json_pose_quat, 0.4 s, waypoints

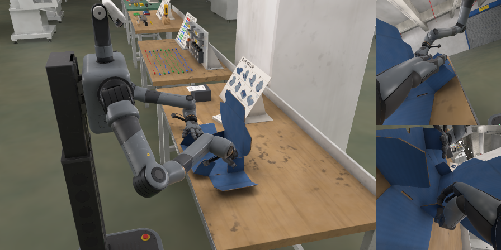R 537 -142 48, 49 2 -87, 16 98 11, 0, tips 16 40 106, 25 54 108, 6 45 63, -14 43 56. L 405 106 21, -27 -56 -78, -20 83 -52, 48, tips 72 -87 86, 34 -145 94, 6 -157 97, -22 -148 93. Base. Camera 44 -1319 907, 21 86 -46, 97 -24 -1
{"right": {"position": [0.537, -0.142, 0.048], "rotation": [0.251, 0.092, 0.963, 0.033], "gripper": 0.000, "thumb": [0.016, 0.040, 0.106], "index": [0.025, 0.054, 0.108], "middle": [0.006, 0.045, 0.063], "ring": [-0.014, 0.043, 0.056]}, "left": {"position": [0.405, 0.106, 0.021], "rotation": [0.162, 0.057, -0.943, 0.286], "gripper": 0.048, "thumb": [0.072, -0.087, 0.086], "index": [0.034, -0.145, 0.094], "middle": [0.006, -0.157, 0.097], "ring": [-0.022, -0.148, 0.093]}, "base": [0.000, 0.000, 0.000]}

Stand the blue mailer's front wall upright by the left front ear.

{"right": {"position": [0.537, -0.143, 0.040], "rotation": [0.246, 0.092, 0.964, 0.031], "thumb": [0.024, 0.059, 0.097], "index": [0.024, 0.033, 0.090], "middle": [0.006, 0.046, 0.063]}, "left": {"position": [0.440, 0.107, 0.026], "rotation": [0.164, 0.057, -0.944, 0.281], "gripper": 0.047, "thumb": [0.070, -0.087, 0.086], "index": [0.034, -0.148, 0.089]}}
